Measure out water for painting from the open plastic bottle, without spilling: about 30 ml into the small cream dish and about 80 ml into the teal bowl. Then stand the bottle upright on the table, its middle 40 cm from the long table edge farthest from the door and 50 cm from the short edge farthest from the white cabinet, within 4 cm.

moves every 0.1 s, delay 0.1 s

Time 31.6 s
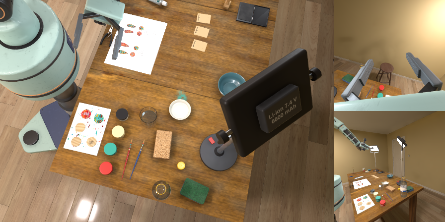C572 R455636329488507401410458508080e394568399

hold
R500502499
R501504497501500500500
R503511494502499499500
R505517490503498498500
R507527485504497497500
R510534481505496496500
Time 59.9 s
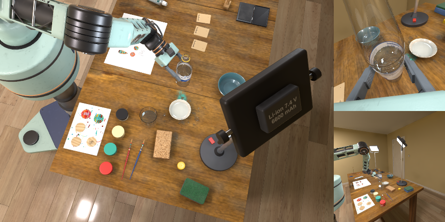C572 R517746369568552449440500420059e448640349

R499499500500500500521
hold
hold
hold
R500500500
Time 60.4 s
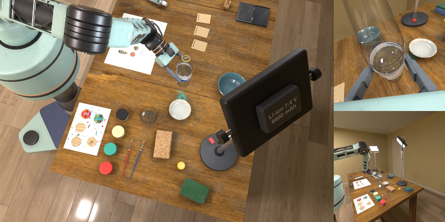C572 R517746369568552449440500420075e448640349

hold
R499500501
R497500502
R494498505
R489495508
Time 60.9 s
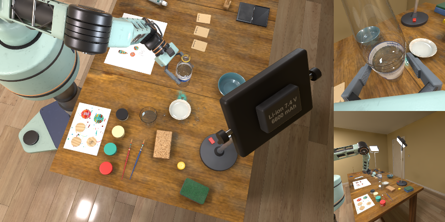C572 R517746369568552449440500420080e448640349

R484491512
R478487516e499490503
R474483519e498488503
R471478521e497483505
R471472521e496478507
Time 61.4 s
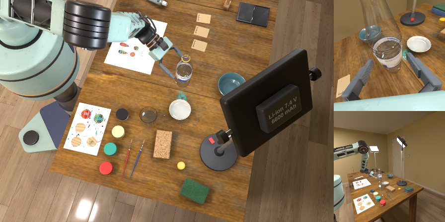C572 R510742374568552449440501420080e448637350

R471467521e494474508
R474466519e493473507
R478469515e492475506
R483474512e493479505
R488480508e494484504
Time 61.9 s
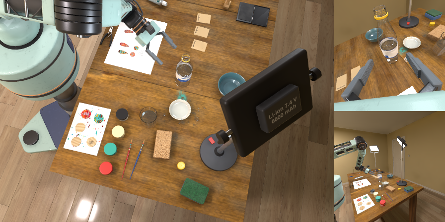C572 R499729383568552449440501420080e445627353

R492487505
hold
hold
hold
hold
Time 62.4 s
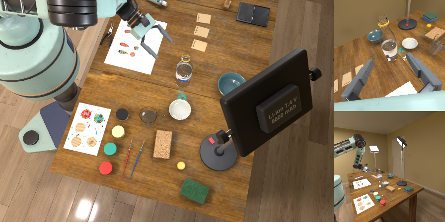C572 R495724385568552449440500420080e444622354

hold
hold
hold
hold
hold
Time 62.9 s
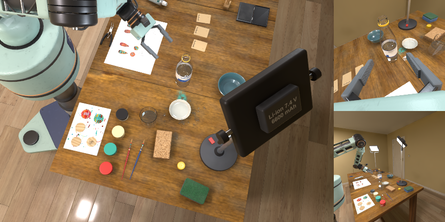C572 R495724385568552449440500420080e444622354

hold
hold
hold
hold
hold
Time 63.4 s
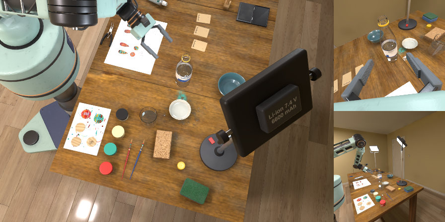C572 R495724385568552449440500420080e444622354

hold
hold
hold
hold
hold
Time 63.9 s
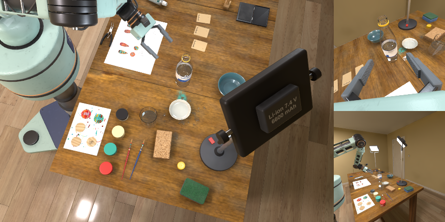C572 R495724385568552449440500420080e444622354

done
